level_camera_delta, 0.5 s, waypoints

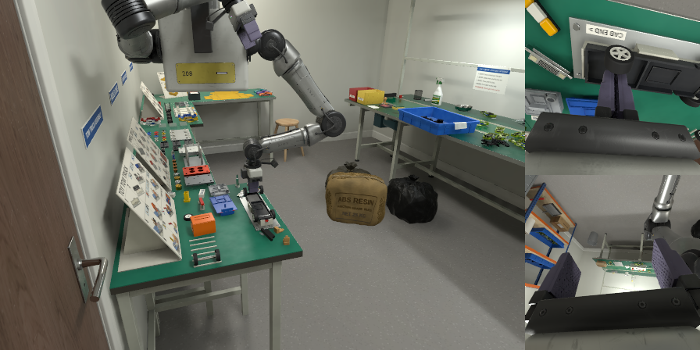R -34 28 1125, 43 89 -14, -20 25 95, 94. L -44 603 1243, 0 100 0, 28 1 -96, 2. Base. Camera 674, 0 40 92, 100 1 0

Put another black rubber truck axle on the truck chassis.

R500500500 L500528499501500500502 B500500500
